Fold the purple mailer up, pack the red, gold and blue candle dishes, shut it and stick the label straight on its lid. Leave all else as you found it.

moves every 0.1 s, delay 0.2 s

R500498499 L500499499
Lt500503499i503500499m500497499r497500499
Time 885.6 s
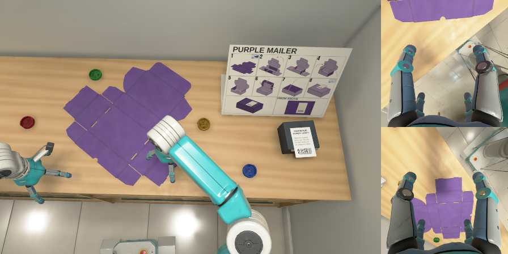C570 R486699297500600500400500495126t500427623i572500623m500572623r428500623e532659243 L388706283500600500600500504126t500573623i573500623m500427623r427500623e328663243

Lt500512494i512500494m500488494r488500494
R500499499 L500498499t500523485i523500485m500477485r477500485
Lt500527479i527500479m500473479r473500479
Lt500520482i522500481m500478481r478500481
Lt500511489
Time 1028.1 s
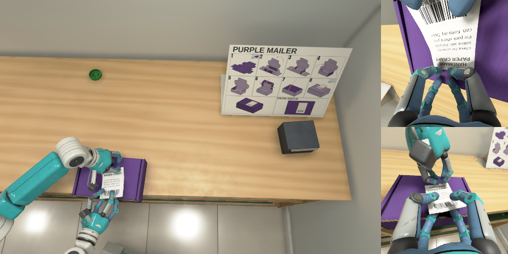C570 R432728271523538590571557458032t500477623i522500623m500523623r477500623e488698202 L434733298533594503432526431019t500516623i516500623m500484623r483500623e363691247

R501500500500493500500t500505500i497500501m500495500r505500500 Lr499500501
R501500500500493500500i498500501r503500501
R501499500500495500500t500501501i500500502m500500502 Lt500507503
R500499499499497500500t500503501i497500501m500497501r503500501
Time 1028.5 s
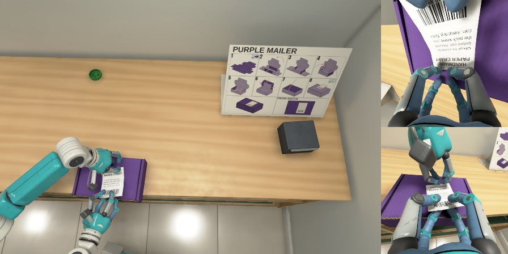C570 R433728272516538591574557463020t500483622i517500622m500516621r484500621e492697201 L434733298533594503432526431019t500516623i516500623m500484623r484500623e363691247

Rt500504500i496500500m500496500r504500500 Lr499500500
R500499500500499500500t500504500i495500500m500496500r504500500
Rt500503499i495500498m500496498r504500498
Rt500507497i489500495m500489495r511500495 Lt500507503
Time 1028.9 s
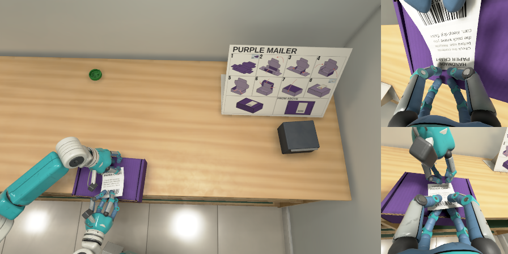C570 R433728272513539591575557466015t500486623i515500623m500514623r486500623e494696201 L434733298533594503432526431018t500516623i516500623m500484623r484500623e363691247

Rt500504500i496500500m500496500r504500500 Lr499500501
Rm500499502r501500502
Rt500496501i505500502m500499502r495500502
Rt500503498i496500497m500496497r504500497
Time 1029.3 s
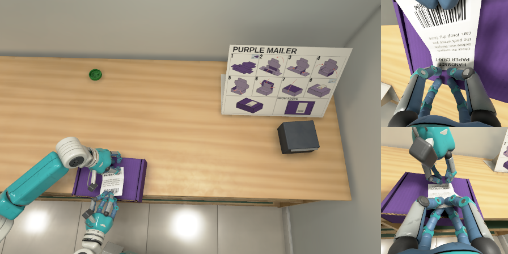C570 R433728272512538592575557466005t500491622i509500622m500509622r491500622e494696201 L434733298533594503432526431018t500515623i516500623m500484623r484500623e363691247

Rt500507495i489500493m500490493r511500493
Rt500507496i490500494r510500494
Rt500506497i491500495m500490494r509500495
Rt500507496i489500494m500489493r511500494 Lt500508503
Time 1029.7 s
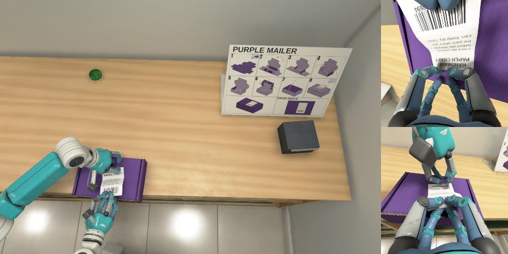C570 R433728272512538592575557466003t500491621i508500621m500507621r493500621e494696201 L434733298533594503432526431018t500515623i516500623m500484623r484500623e363691247

Rt500509495i487500492m500486491r513500492
hold
Ri488500493
Rm500487492
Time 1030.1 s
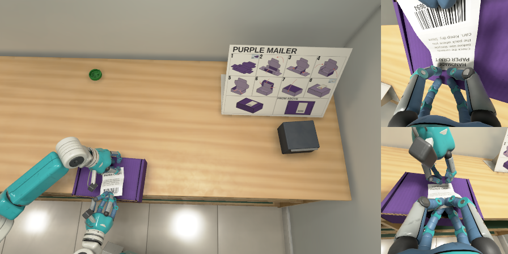C570 R433728272512538592575557466001t500493621i507500620m500507621r494500620e494696201 L434733298533594503432526431018t500515623i516500623m500484623r484500623e363691247

hold
hold
R499494498501500500500
R499486495503500500500
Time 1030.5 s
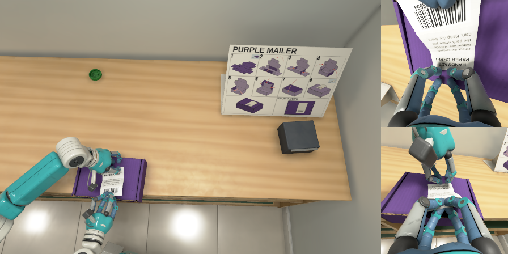C570 R433728272512538592575557466001t500493621i507500620m500507621r494500620e494696201 L434733298533594503432526431018t500515623i516500623m500484623r484500623e363691247

R499481493506500499500 Lr499500500
R500481492508500499500
R500486493507500500500
hold
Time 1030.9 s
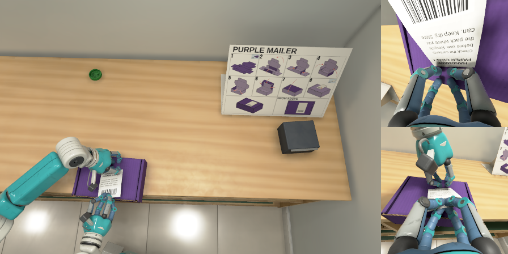C570 R432722270512532594576558470001t500493621i507500620m500507621r494500620e495695202 L434733298533594503432526431018t500515623i516500623m500484623r484500623e363691247

hold
hold
Rm500486491
hold
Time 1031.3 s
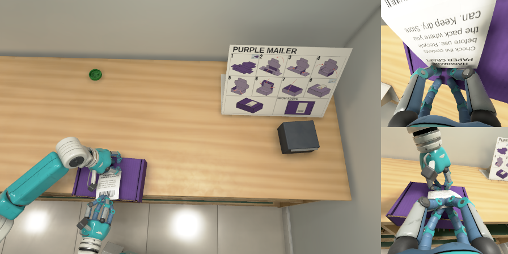C570 R432720268512528595576560473001t500493621i507500620m500507621r494500620e495695202 L434733298533594503432526431018t500515623i516500623m500484623r484500623e363691247

hold
Lt500509503
R500499501 Lr499500501
hold
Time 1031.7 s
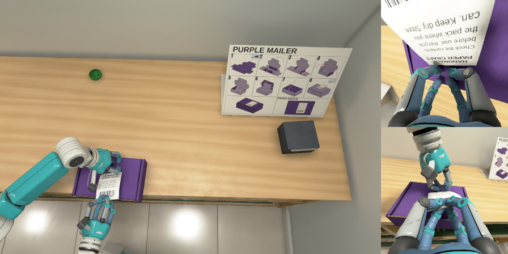C570 R432720268512528595576560473000t500493621i507500620m500507621r494500620e495695202 L434733298533594503432526431018t500515623i516500623m500484623r484500623e363691247

R499499500 Lr498500501
L499505501r498500501
L499505511
L499505520
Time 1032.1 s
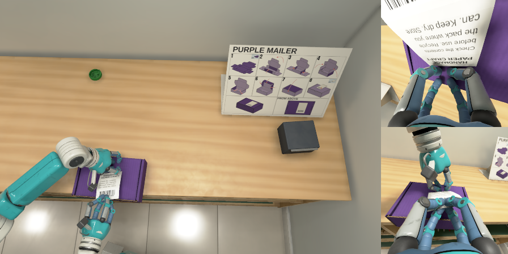C570 R432720268512528595576560473000t500493621i507500620m500507621r494500620e495695202 L434733298533594503432526431018t500515622i516500623m500484623r485500623e363691247

Rt500507496i489500494m500485490 L498506520r499500500
L497504514t500502501i498500499m500501500r503500499
Rm500487492 L497496507t500495499i492500497m500507497r509500496
L495484503502500500500t500492496i486500493m500513493r515500492
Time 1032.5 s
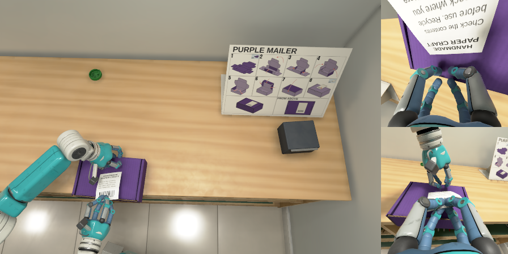C570 R432720268512528595576560473001t500493621i507500621m500507621r494500620e495695202 L434733304533594502432525431020t500518623i516500623m500484623r483500624e369685248

L488468503505504496500t500499500i502500501m500499501r498500501
R500498498 L481464504507506494500
L485477503504504496500r492500504
L495492501501502499500
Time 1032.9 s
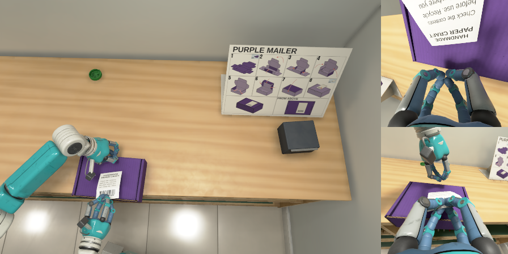C570 R432720269512528595576560473001t500493621i507500621m500507621r494500620e495695202 L430724306536593505431530434011t500513621i510500621m500489621r490500621e361685251

hold
L500498499m500499500
Li501500500
hold
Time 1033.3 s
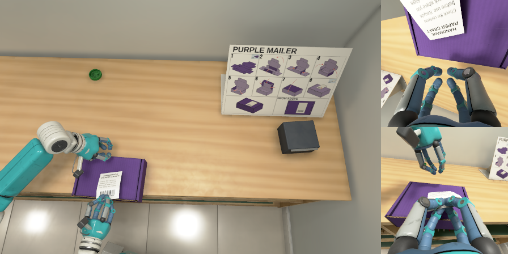C570 R432720269512528595576560473001t500493621i507500621m500507621r494500620e495695202 L428721307538592506430533437018t500516623i515500623m500485623r485500623e359685251

Rm500486491 L501498499
hold
hold
R499498500501501500500
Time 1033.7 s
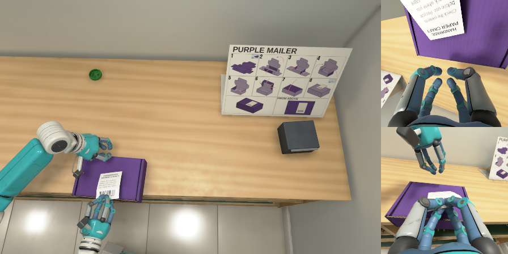C570 R432720269512528595576560473001t500493621i507500621m500507621r494500620e495695202 L428721307538592506430533437019t500516623i516500623m500484623r485500623e360685251

R496496506506507500500
R493494511510513500500 L500499497500501500500
R493494512507513500500 L504501490497508500500
R495497512501510500500 L510504483493516501500
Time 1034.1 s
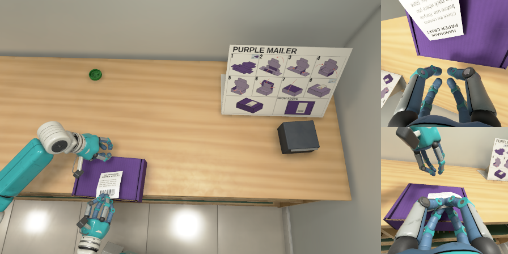C570 R432719271519523595573561471001t500493621i507500621m500507621r494500620e488696202 L429721307538592506430533437019t500516623i516500623m500484623r485500623e360685251

R499505512491506501500t500506497i490500495m500485490 L514507479491519502500
R501514512482502502500 L513512479492518502500
R501519508485500501500t500507496i489500494m500487492 L507519486495511501500
R500520504493500500500 L502525493
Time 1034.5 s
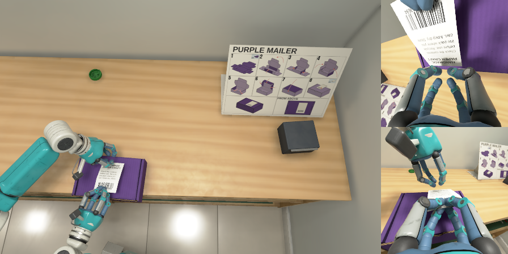C570 R431722277531533589568558455001t500492621i507500621m500507621r494500620e481696203 L433725298535593486415525454019t500516623i516500623m500484623r484500623e368681250

R499513501497500500500 L500524497500501500500
R499504500 L499519498
L499509499
L499508499
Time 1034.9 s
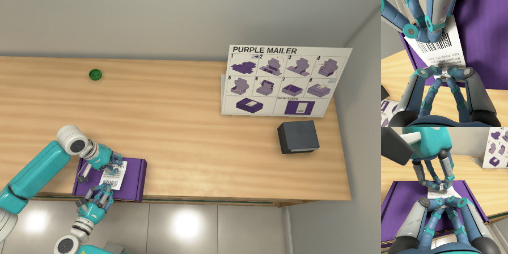C570 R431728278531539587568555451001t500492621i507500621m500507621r494500620e479697203 L434733296534592483413525457018t500515623i516500623m500484623r486500622e371684248

R500498500t500508496i488500493m500485490r514500492 Lr496500502
Rt500507496i490500493m500486490r512500492 Lt500504503r495500502
Rt500505497i492500495m500489493r509500494 Lt500505503r494500503
Rt500502499i497500499m500496498r503500498 Lr493500503
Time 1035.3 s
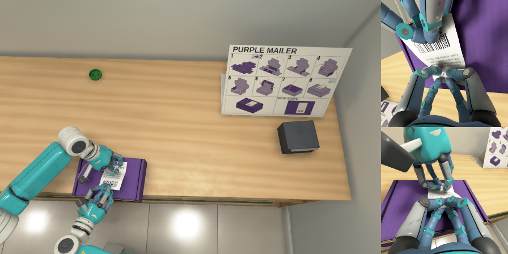C570 R431728278531539587568555451001t500492621i507500621m500507621r494500620e479697203 L434734296534593484413525457016t500513621i516500623m500484623r488500621e371684248

Rt500499500i501500500m500501500r499500500 Lt500506503
Rt500498500i502500500m500502500r498500500 Lt500507504r492500504
Rt500497500i503500500m500504500r497500500 Lr491500504
Rt500496500i504500500m500505500r496500500 Lt500508504r490500504
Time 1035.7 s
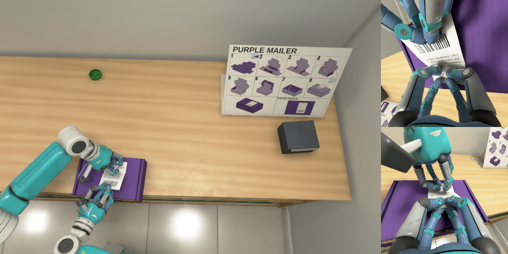C570 R431728278531539587568555451003t500491622i508500621m500508621r492500621e479697203 L434734296534593484413525457015t500513621i516500623m500484623r488500621e371684248

Rt500488501i513500501m500516501r487500501 Lt500509504
Rt500488501i513500502m500519502r487500502 Lr489500504
Rt500490501m500520502r489500502 Lt500510505r488500505
Ri506500501m500516502 Lt500511505
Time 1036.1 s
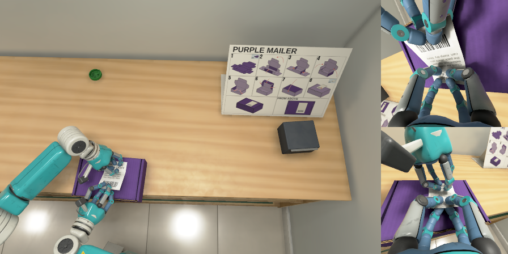C570 R430728278530539587568555452018t500483622i516500622m500514621r485500621e479697203 L434734296534593484413525458016t500513622i516500623m500484623r487500622e371684248

R501499500500500500500m500512501r496500501 Lr488500505
Ri502500500 Lt500512505r487500505
hold
Rm500504501 Lt500513505r486500505
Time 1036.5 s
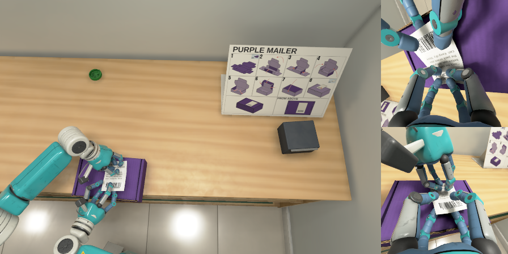C570 R430728278530539587568555452039t500476623i523500623m500529623r477500623e479697203 L434734296534592484413525458016t500513622i516500623m500484623r486500622e371684248

R502500500m500502501 Lt500513505
Rm500501501 Lt500514505r486500505
Rm500500501 Lr485500505
Rm500500501 Lt500515504
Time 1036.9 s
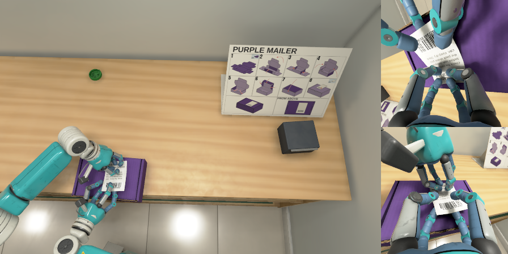C570 R430728278530539587568555452040t500476623i524500623m500530623r476500623e479697203 L434733296535592484413525458016t500513623i516500623m500484623r486500622e371684248

R498499501m500499501
R496499501m500499501 Lt500515504r484500505
R494499501m500496500 Lt500515504
R495500501 Lt500515505
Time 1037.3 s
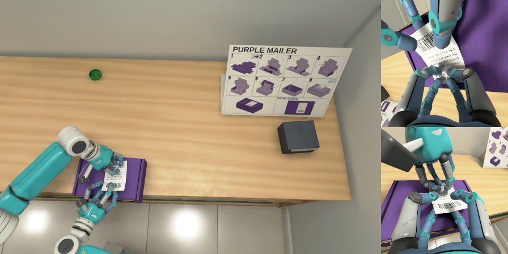C570 R430728278530539587568555452039t500476623i524500623m500529624r476500623e479697203 L434733296535592484413525458018t500515622i516500623m500484623r486500623e371684248

Rm500497499 L497510500r483500505
R498499500 L497512500t500514505
L497514500
L497515500r483500505
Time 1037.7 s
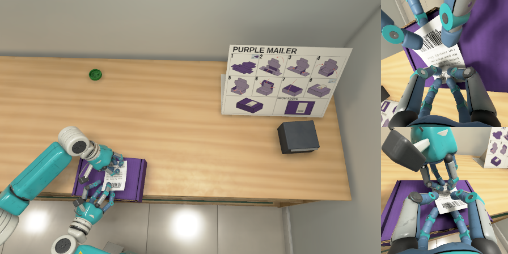C570 R428728278530539587568555452036t500476623i524500623m500525624r476500623e477697203 L435733296535592484413525458019t500516622i516500623m500484623r485500623e371683248

Lt500513505r482500505
L497515500499499501500
hold
hold
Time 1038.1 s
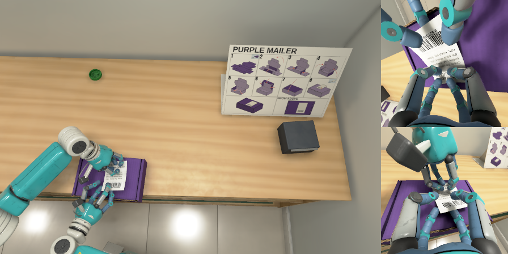C570 R428728278530539587568555452035t500476623i524500623m500525623r476500623e477697203 L435733296535592484413525458018t500516622i516500623m500484623r485500622e372683248

Lt500512505r481500506
R501500502
R501500503
Lr480500506
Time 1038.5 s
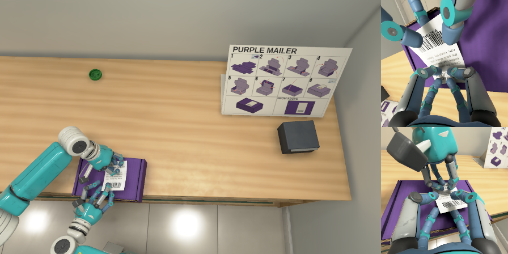C570 R428728278530539587568555452035t500476623i524500623m500525623r476500623e477697203 L435733296534593484413525458018t500516622i516500623m500484623r485500622e372683248

R500500502 Lt500511505
hold
hold
R503501502t500501499i498500499m500498499r502500499 Lr479500506
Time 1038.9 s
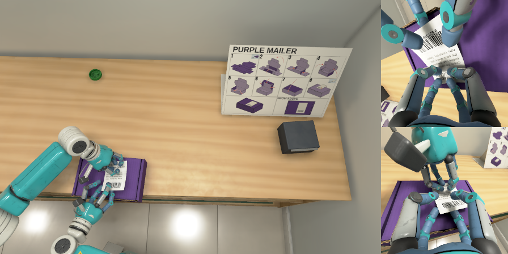C570 R428728278530539587568555452035t500476623i524500623m500525623r476500623e477697203 L434733296534593484413525458018t500516623i516500623m500484623r485500623e372683248

R506502501t500506498i491500497m500490497r510500497
R507503501t500504500i496500500m500495500r505500500 Lt500511504
R506502501t500507501i494500501m500493501r507500501
R505502502t500504501i497500501m500498501r502500501 Lt500510504
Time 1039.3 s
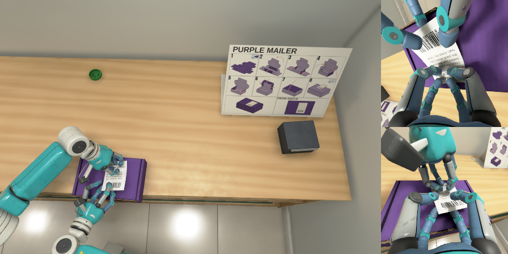C570 R430729278530539587568555452028t500479622i520500622m500520622r480500622e479697203 L434733296534593484413525458018t500516623i516500623m500484623r485500623e372683248

R503502502t500505498i491500497m500492497r508500497 Lr478500506
Rt500502500i498500500m500497500r503500500
R501500501t500503501i497500501m500497501r503500501
Ri499500502m500498502r502500502
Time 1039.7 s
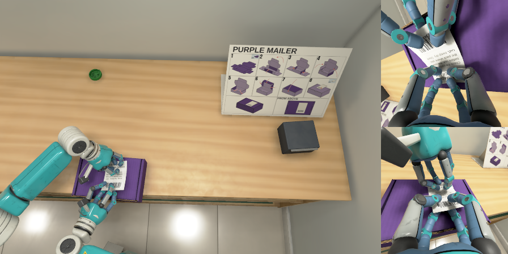C570 R431729278530539587568555452016t500485622i514500622m500514622r486500622e480698202 L434733296534593484413525458018t500516623i516500623m500484623r485500623e372683248

Rt500504501i497500501m500496501r504500501 Lt500509504r477500506
Rt500505500i495500500m500495500r505500500
Rt500506500i494500500m500494500r506500500
Rt500506500i494500500m500494500r506500500
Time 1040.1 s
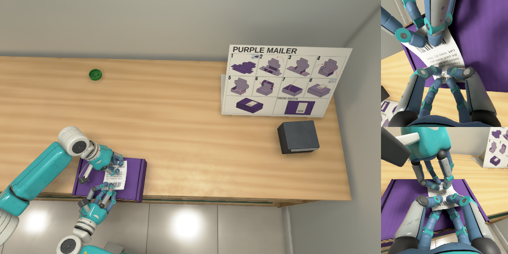C570 R432729278530539587568555452010t500488624i513500623m500512624r488500624e480698202 L434733296534593484413525458018t500516623i516500623m500484623r485500623e372683248

Rt500506500i494500500m500494500r506500500
Rt500502499i496500499m500497499r504500499 Lr476500506
Rt500509494i487500492m500487491r514500491
Rt500515489i479500484m500478483r523500483
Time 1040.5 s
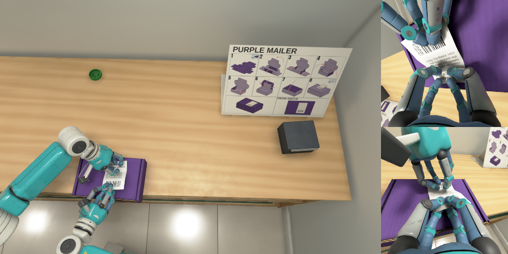C570 R432729278530539587568555452002t500492625i509500625m500508625r492500625e480698202 L434733296534593484413525458018t500515623i516500623m500484623r485500623e372683248

Rt500519487i474500480m500473480r527500479 Lt500508503
Ri476500481m500475481 Lr475500506
Rt500517488i476500482r525500481
Rm500476482
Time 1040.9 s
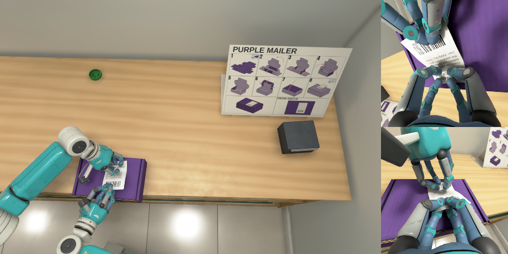C570 R432729278530539587568555452000t500494623i506500623m500506623r494500623e480698202 L434733296534593484413525458018t500515623i516500623m500484623r485500623e372683248

hold
Lr474500506
L497514500
L497510500t500508504
L497507500
L497504500r474500506
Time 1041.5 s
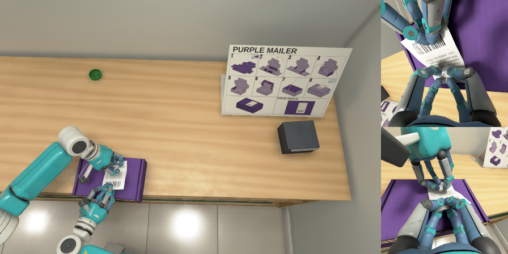C570 R432729278530539587568555452000t500494623i506500623m500506623r494500623e480698202 L434733296534593484413525457018t500516623i516500623m500484623r485500623e371683248

R498500501500501500500 L497504500499501501500t500507503
R496499501500504500500 L496504500499503501500
R494499502500506500500 L496505500500505500500t500504501
R493499502500506500500 L496505500500506500500r479500505
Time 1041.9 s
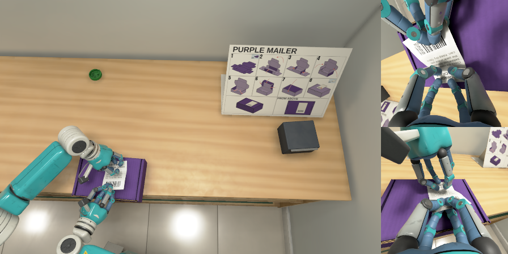C570 R431730278532539587567555451000t500494623i506500623m500506623r494500623e478698203 L434733296534593483412524459021t500519625i516500623m500484623r481500624e372682248

R495499501500505500500 L497506500500505500500t500501500r481500505
Lr482500505
L498506500499500501500t500499499r482500505
L498506500t500498499r483500504
